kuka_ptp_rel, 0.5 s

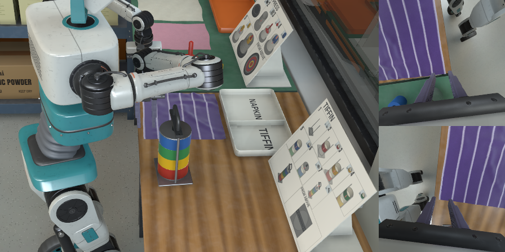R joints 92 4 -109 115 82 -73 41, 285 26 61, 4 -1 -100, 94 -33 4, 40. L joints 82 67 -99 123 76 -76 -50, 371 275 61, 4 -1 -100, -94 33 -4, 40. Torso joints 383. Base. Camera -258 -1398 1222, 36 71 -61, 91 -40 7

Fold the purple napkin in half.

R: PTP_REL {A1 -2.96, A2 -0.85, A3 -2.83, A4 -1.58, A5 -3.63, A6 1.68, A7 0.58}
R: GRIP(33.7)
L: PTP_REL {A1 -3.30, A2 -0.65, A3 -1.42, A4 -1.33, A5 -3.50, A6 3.13, A7 0.36}
L: GRIP(35.5)
